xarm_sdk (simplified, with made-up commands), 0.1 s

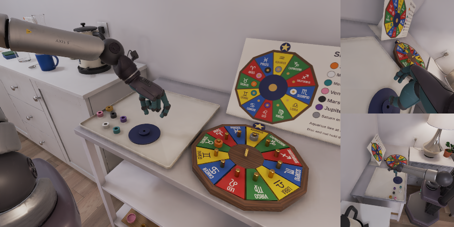R 486 47 88, 0 0 -100, 55 -84 0, 43, tips 15 18 125, 24 76 126, 6 75 125, -10 40 66, -22 39 59. Base. Camera 133 -420 462, 56 62 -55, 73 -69 -3
arm.set_servo_cartesian([485.9, 47.0, 88.1, 179.8, 0.0, 33.2])
arm.set_gripper_position(378)
arm.move_thumb(14.9, 17.8, 124.8)
arm.move_index(24.2, 75.7, 125.6)
arm.move_middle(6.3, 75.2, 125.2)
arm.move_ring(-10.0, 39.9, 65.9)
arm.move_little(-21.6, 39.3, 59.4)
base.move(0.0, 0.0, 0.0)

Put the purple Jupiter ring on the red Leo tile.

arm.set_servo_cartesian([459.3, 123.0, 87.2, 179.7, 0.1, 39.8])
arm.set_gripper_position(381)
arm.move_thumb(14.9, 17.9, 124.8)
arm.move_index(24.2, 75.8, 125.6)
arm.move_middle(6.3, 75.5, 125.6)
arm.move_ring(-10.0, 39.8, 65.9)
arm.move_little(-21.1, 38.5, 58.7)
base.move(0.0, 0.1, 0.0)
